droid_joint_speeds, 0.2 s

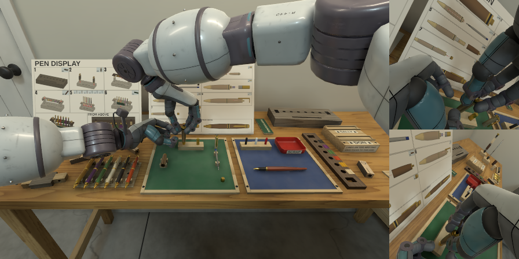R joints 145 6 -111 77 93 -108 146, 806 42 88, 0 -1 -100, 14 -99 1, 7, tips 21 44 153, 34 71 155, 9 71 154. L joints 125 55 -104 109 37 -13 130, 809 61 45, 7 -91 -40, -99 -13 10, 13, tips 24 -34 134, 26 -81 136, 8 -54 93. Torso joints 275. Base. Head 0 32. Camera 269 0 420, 84 0 -53, 0 -100 0

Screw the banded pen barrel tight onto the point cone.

[0.00, 0.00, 0.00, 0.00, 0.00, 0.00, 0.00, 0.87, -0.001, -0.032, 0.001, 0.001, 0.036, 0.001, 0.000, 0.029, 0.002, 0.00, 0.00, 0.00, 0.00, 0.00, 0.00, 0.00, 0.89, 0.000, 0.000, 0.000, 0.000, 0.000, 0.000, 0.000, 0.000, 0.000, 0.000, 0.000, 0.000, 0.00, 0.00, 0.00]
